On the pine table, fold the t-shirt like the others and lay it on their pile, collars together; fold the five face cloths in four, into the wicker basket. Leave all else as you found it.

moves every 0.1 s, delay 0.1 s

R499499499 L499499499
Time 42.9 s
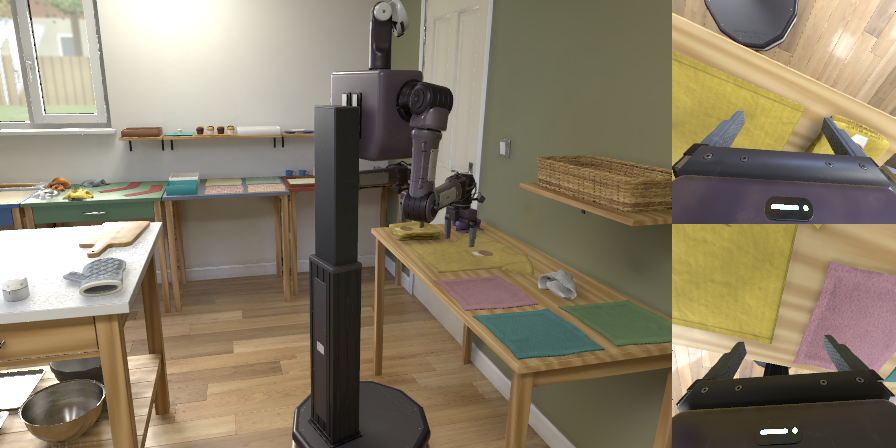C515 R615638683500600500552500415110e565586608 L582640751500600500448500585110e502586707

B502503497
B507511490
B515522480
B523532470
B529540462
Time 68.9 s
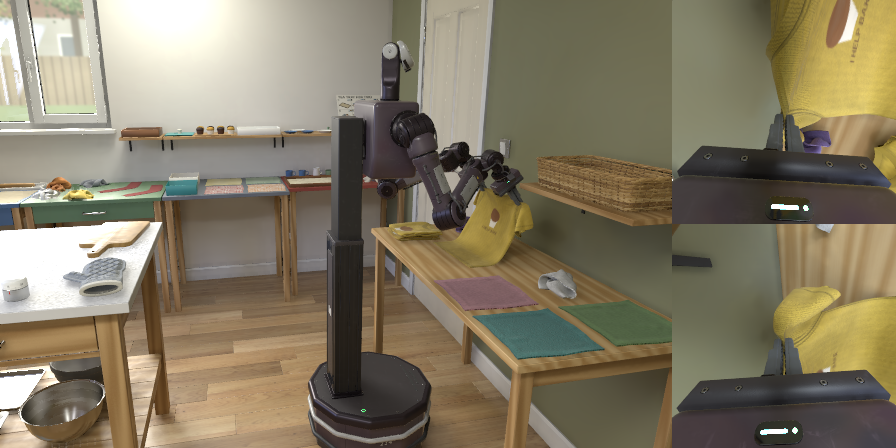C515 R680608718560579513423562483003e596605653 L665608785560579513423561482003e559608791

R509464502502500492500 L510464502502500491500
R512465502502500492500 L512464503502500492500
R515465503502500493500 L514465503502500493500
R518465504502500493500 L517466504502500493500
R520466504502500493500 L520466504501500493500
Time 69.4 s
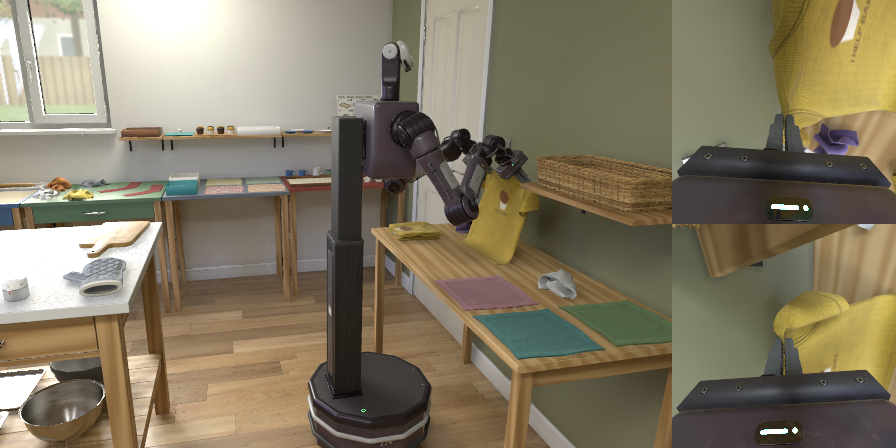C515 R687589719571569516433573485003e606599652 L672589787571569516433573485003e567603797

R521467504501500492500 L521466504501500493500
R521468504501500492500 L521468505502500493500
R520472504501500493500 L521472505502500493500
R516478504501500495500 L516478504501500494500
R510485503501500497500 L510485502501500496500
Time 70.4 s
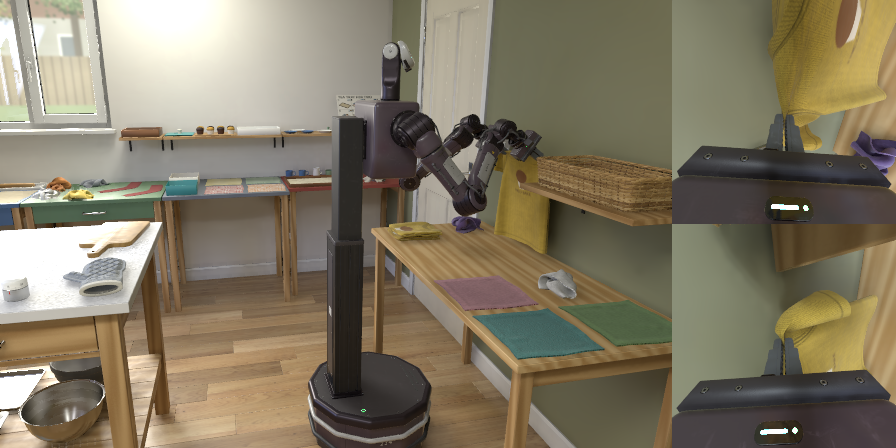C515 R701570722580557518444582488003e615594662 L687570790580557518444582487003e582598790

R499499500
hold
hold
hold
hold
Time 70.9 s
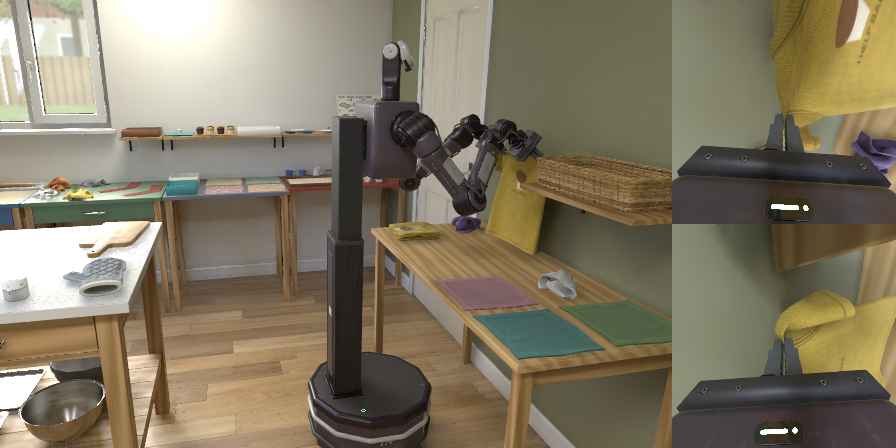C515 R702570723580557518444582488003e615594662 L687570790580557518444582487003e582598790

hold
hold
hold
hold
hold
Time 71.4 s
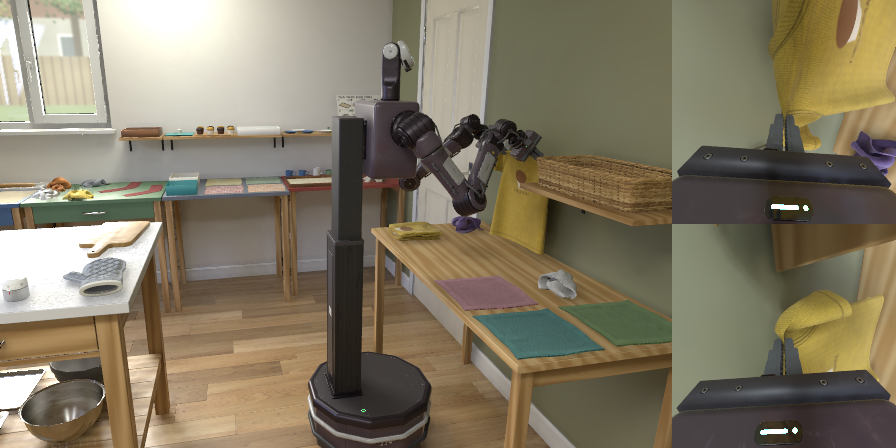C515 R702570723580557518444582488003e615594662 L687570790580557518444582487003e582598790

hold
hold
hold
hold
hold
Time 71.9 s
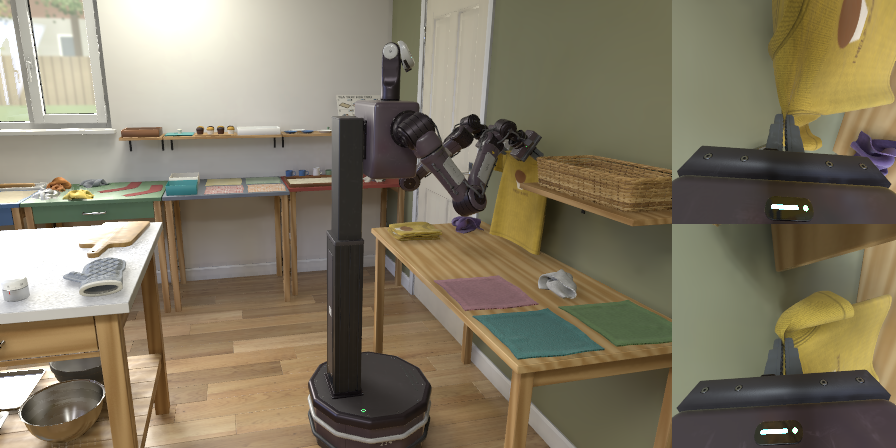C515 R702570723580557518444582488003e615594662 L687570790580557518444582487003e582598790

hold
hold
hold
hold
hold
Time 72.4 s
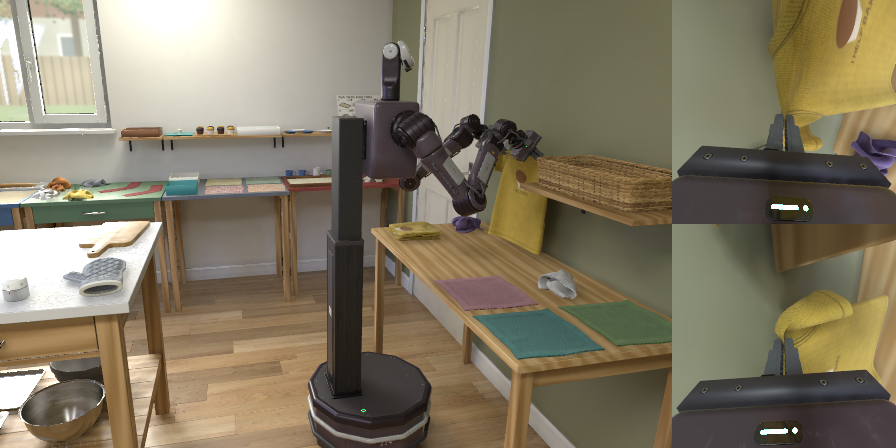C515 R702570723580557518444582488003e615594662 L687570790580557518444582487003e582598790

hold
hold
hold
hold
hold
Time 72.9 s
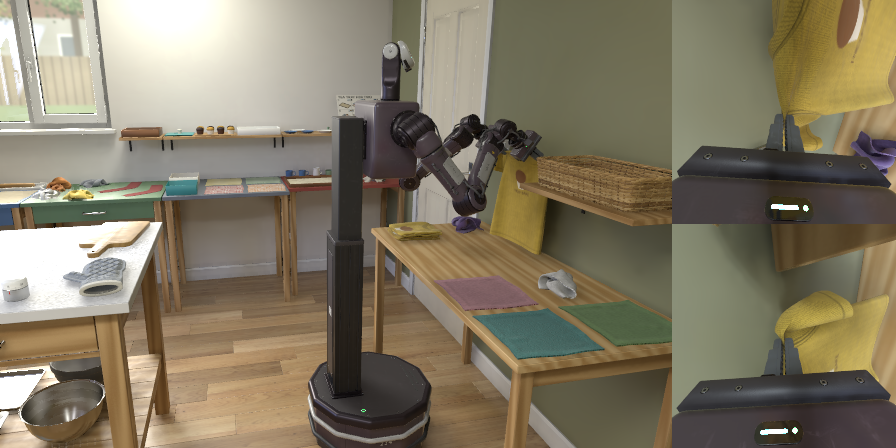C515 R702570723580557518444582488003e615594662 L687570790580557518444582487003e582598790

hold
hold
hold
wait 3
R495503497 L495502498
R491507495500500500500 L491507495
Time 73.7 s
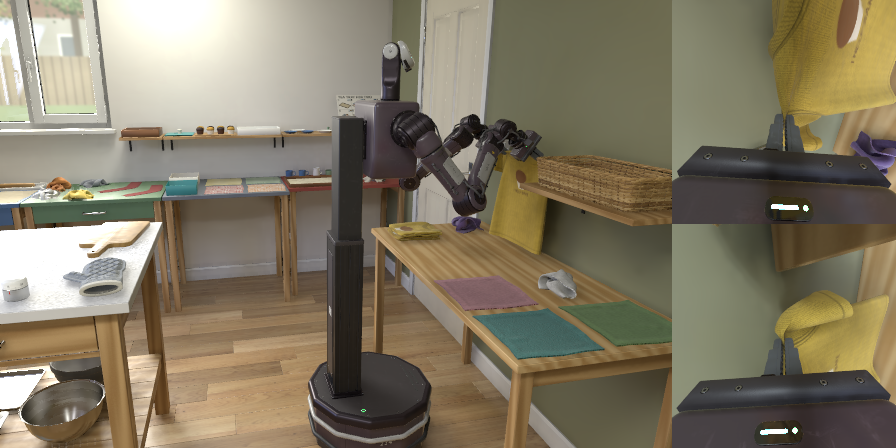C515 R701570722580557518444582488003e615594662 L686570790580557518444582487003e582598790

R486512493 L486513492500500500500
R481517490500500501500 L481518491500500501500
R478521490 L478521490
R477523491499500501500 L477522491500500501500
R476523492499500502500 L476522492499500502500
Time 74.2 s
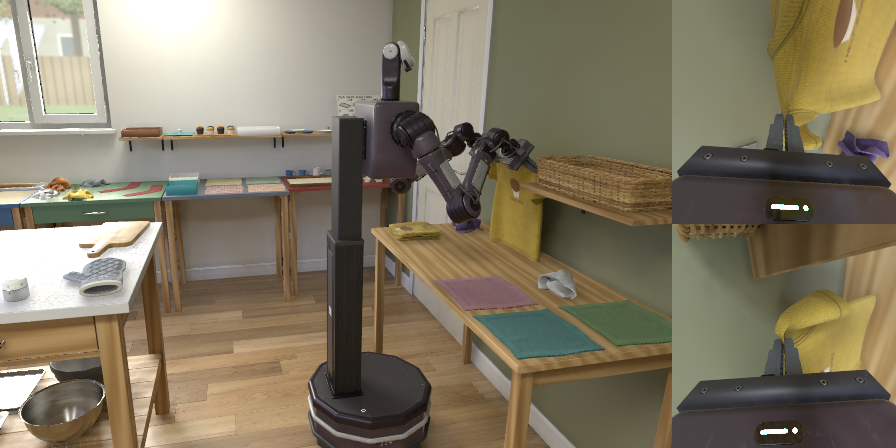C515 R693580718579558518443581488003e608598655 L678580785579558518443581487003e573602794

R476523493499500503500 L476523492499500503500
R476523493 L476523492
R476523493500501502500 L476523493500500502500
R475523493500500503500 L475523493499499503500
R475523493499500503500 L475523493
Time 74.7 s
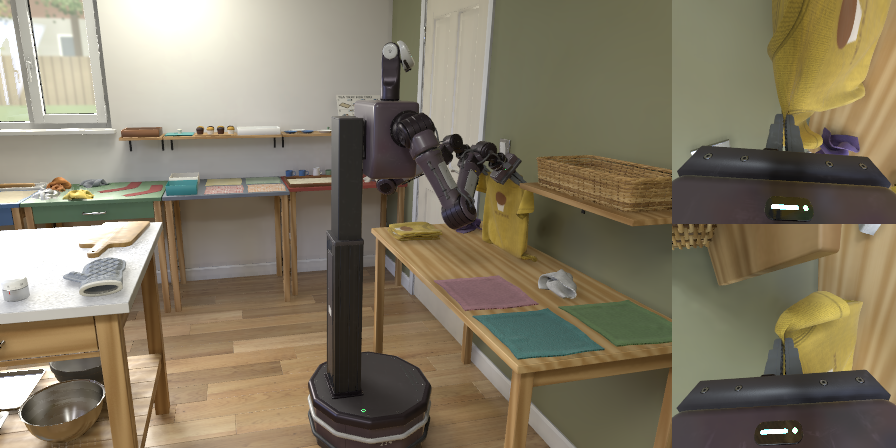C515 R680593714577562517439578487003e601599641 L665593781577562517439578486003e560605800

R475523494499500502500 L476523494500500502500
R476522494499500502500 L476523493500500503500
R475523494500500502500 L475523493499500503500
R475523494500500502500e493492479 L475523494499500502500e475501502
R475523494499500502500e497489480 L475522493500500502500e477499504
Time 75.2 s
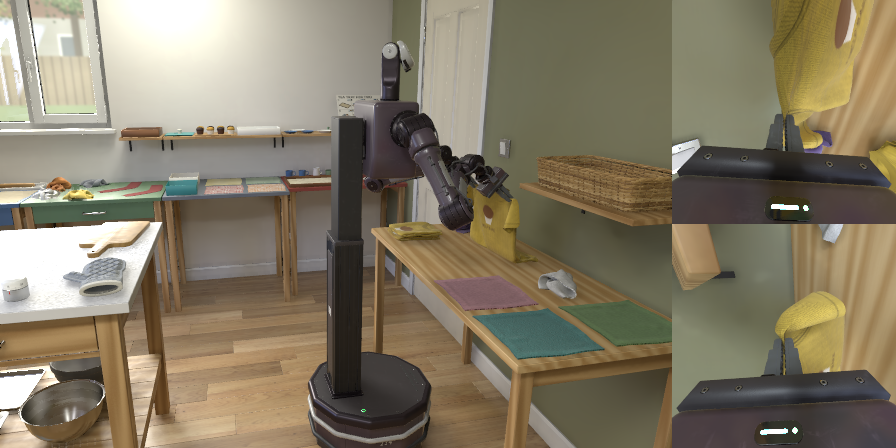C515 R667606711574565517436576486003e596597629 L652606778573566516436575485003e548604806

R476523494499500502500e501488483 L476522493500500502500e478497504
R475523495500500503500e503488486 L476523493499500503500e476498501
R475523494499500503500 L475524494500500503500
R475523494499500503500 L475523494500500502500
R475523494499500503500 L475523493499500503500
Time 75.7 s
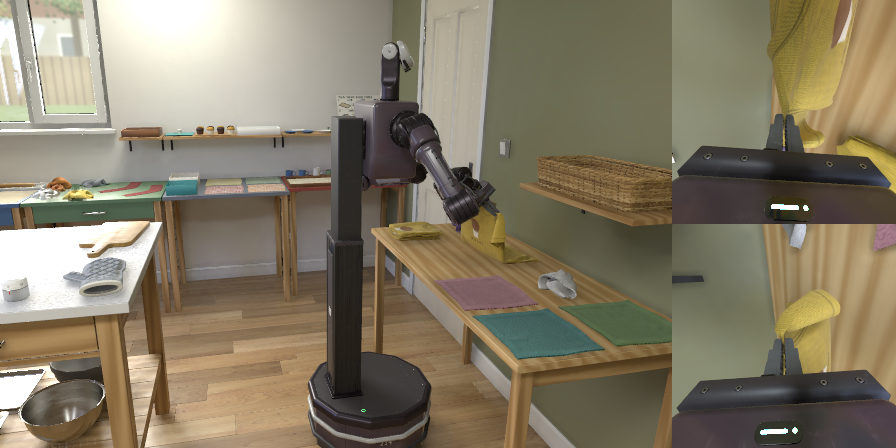C515 R654619707571569516433572485003e597589619 L639619774570569516432572485003e535602808

R474523494499500503500e502497498 L475523493499500503500
R475523494499500503500e499499498 L476523493500500503500
R475523494499501503500e495503498 L476524493499500503500
R475523494499501504500e492504498 L475524494499500504500
R475523494499500504500e489503496 L475523494499500504500
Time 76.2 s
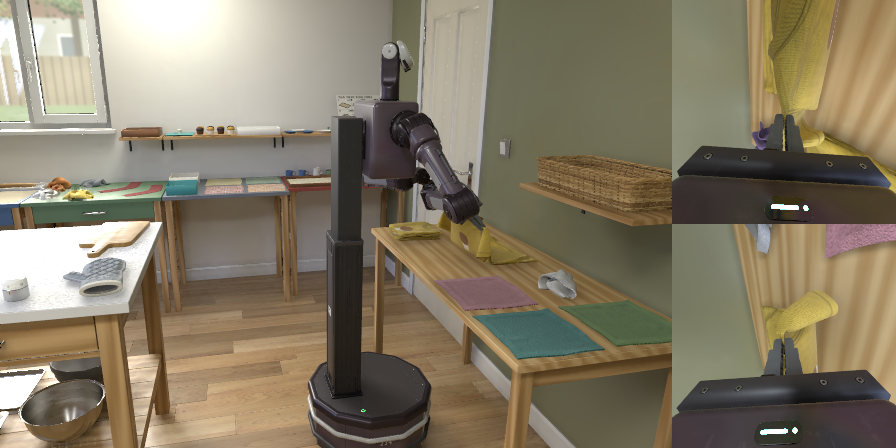C515 R641632704566573515428568485003e597588618 L626632771566573515428568484003e522599809

R475523494499500503500e488503495 L475523494499500503500
R475523494499500503500e489503496 L475523493499500503500
R475523494499500503500e490502496 L475523493500500503500
R475524494499500503500e491502496 L475524494500500503500
R475523494500500503500 L476523494499500503500
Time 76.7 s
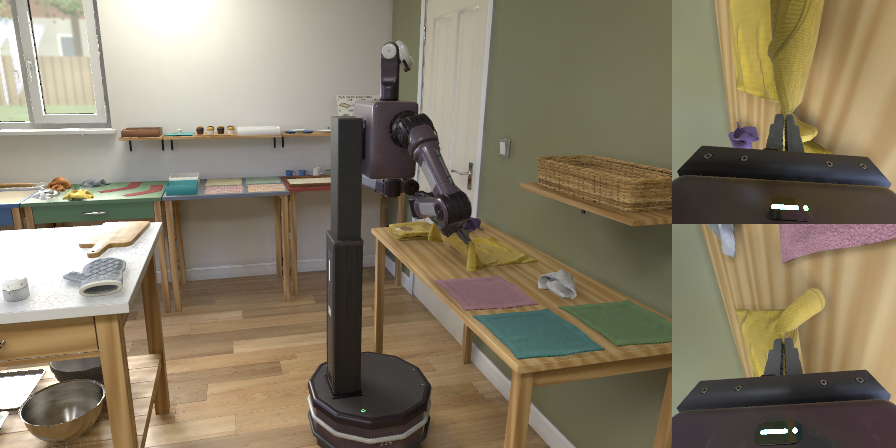C515 R627645701562577513424563483003e591590616 L612645767562577514425563483003e514595810

R476522494500500503500 L477522494499500504500
R478520494499500503500 L478520494499500503500
R484515496499500503500 L483515495499500502500
R489510497 L488510497500500502500
L495505499
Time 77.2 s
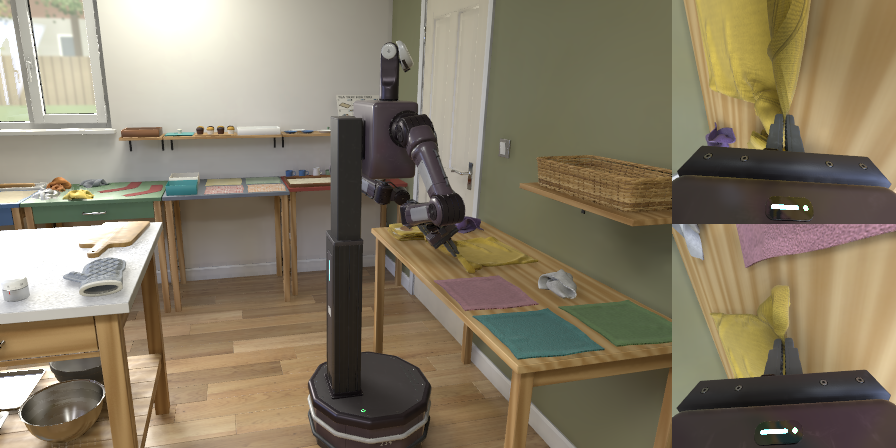C515 R617656698558581513421559483003e586590615 L602656764558581513421559482003e509592810

R498501499 L498501500
R499499500
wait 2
R499500500
hold
R499500500 L499500499
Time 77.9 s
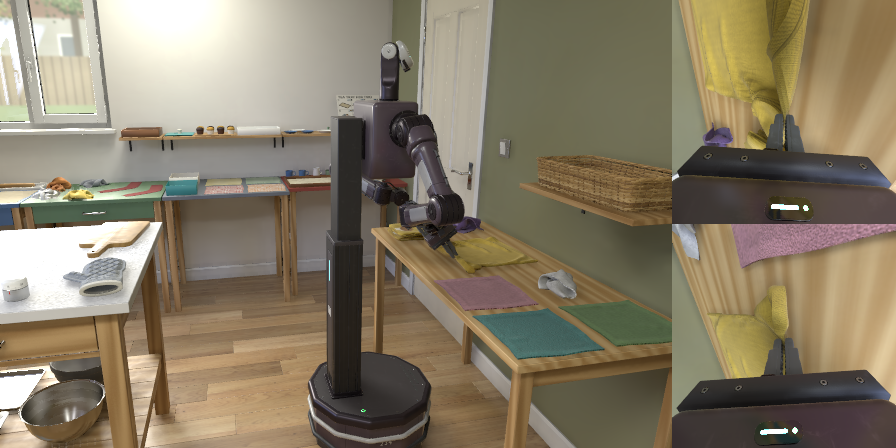C515 R616657698558581513421559483003e585590615 L601657764557581513421559482003e508592810

R496502498500500501500 L496503499
R492506496 L491506498500500501500
R488508495499500502500 L487508497499500502500
R485510495499500503500 L485510496499500502500
R484511496499500503500 L484511497500500503500
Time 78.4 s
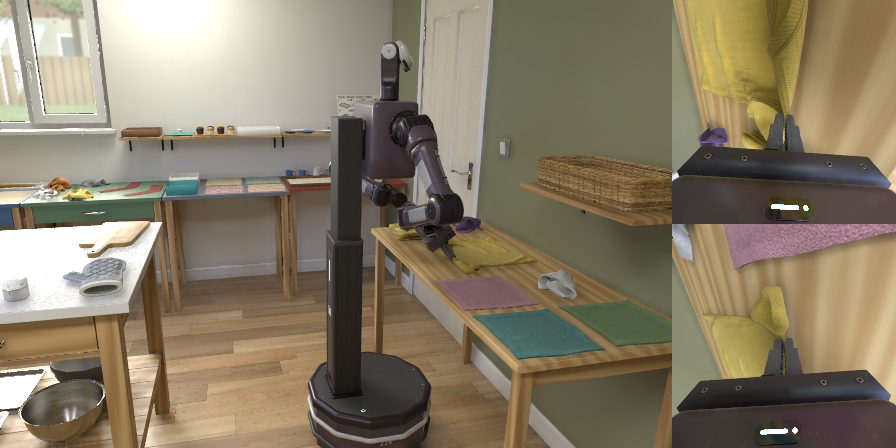C515 R613659696556582512420558482003e584590614 L598659763556582513420557482003e507591810

R484510496499500503500e498501500 L485510497499500503500
R486508497 L487508497499500503500
R490506498500500502500 L489506498
R493503499 L493503499500500501500
L497501500500500501500
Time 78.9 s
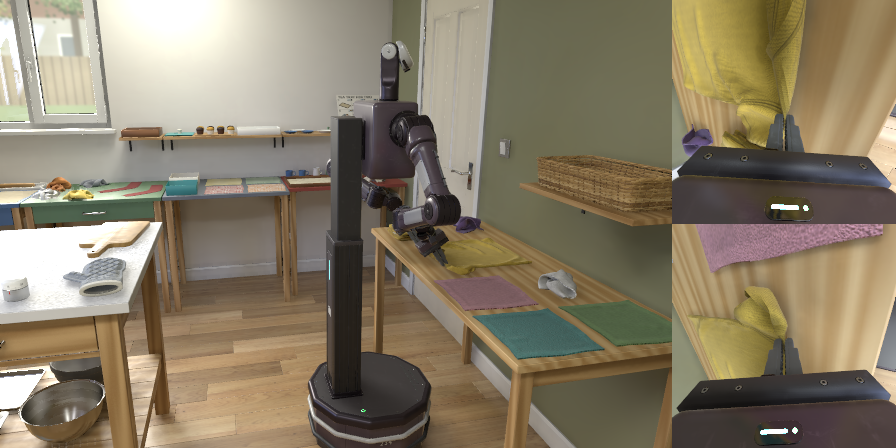C515 R606664695552584512418554482003e582591614 L591664762552584512418554481003e505590810

hold
hold
hold
R500500499
hold
hold
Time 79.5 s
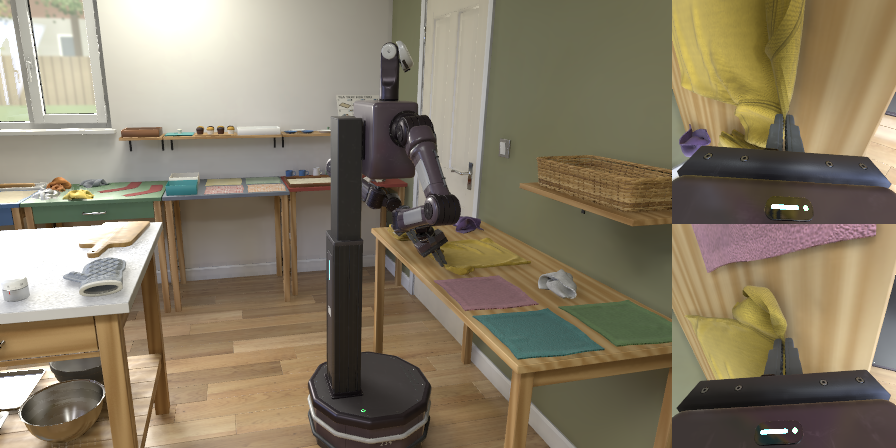C515 R605664694552585512417553482003e582590613 L590664762552585512417553481003e505590810

hold
R499500500500500500532 L499500500500500500532
hold
hold
R499499500
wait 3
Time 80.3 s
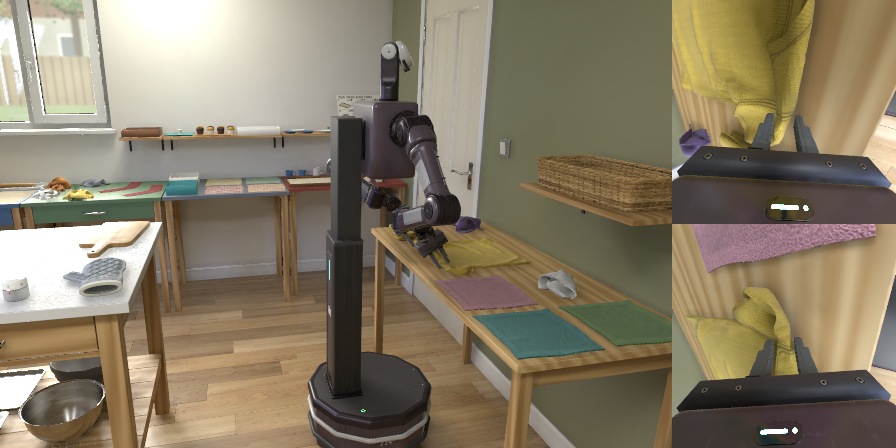C515 R605665694552585512417553482035e582590613 L590665762552585512417553481035e505590810

hold
hold
hold
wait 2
R500500501
hold
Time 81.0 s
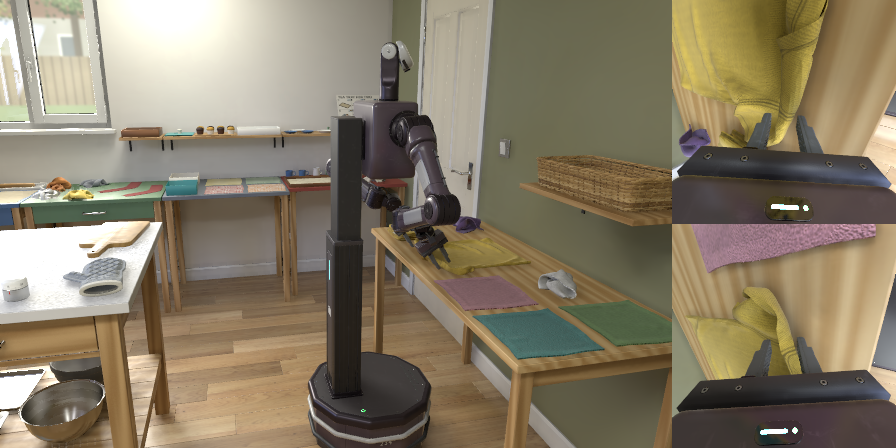C515 R605664694552585512417553482035e582590613 L590664762552585512417553481035e505590810

hold
hold
R500500500499500502500 L500500500500500502500
R500501500499500505500 L501500500499500505500
R500501501498500508500 L501500499498500508500e507503503
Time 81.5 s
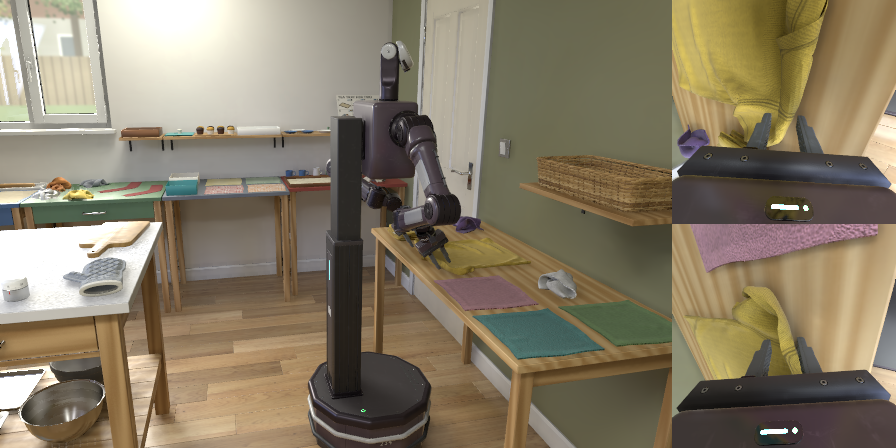C515 R605665695550586511416551482035e582590613 L590665762550586511416551481035e505590810

R500501502498500511500 L501501499497500510500
R499501503498500512500 L500502499497500511500
R497501503498500511500e476495490 L499502498498500511500
R496500504498499511500 L498501496498500511500
R495500503498499511500 L497500496497500511500
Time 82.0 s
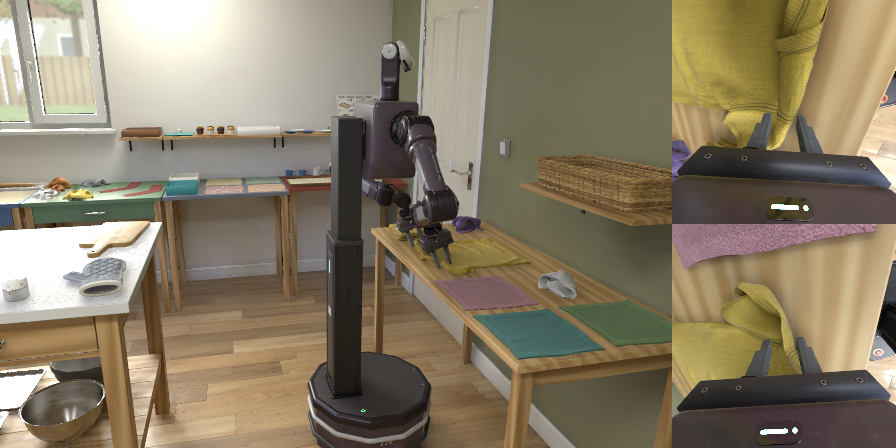C515 R606666696532594508408533480035e579586609 L591666761532594507408533479035e508592809

R496501501497500510500 L496500496497500511500
R494501501497500510500 L495501495498500510500
R492501502498500509500 L493501493498500509500
R486501503498500508500 L489501490498500507500
R480501504498500507500 L484501488498500507500
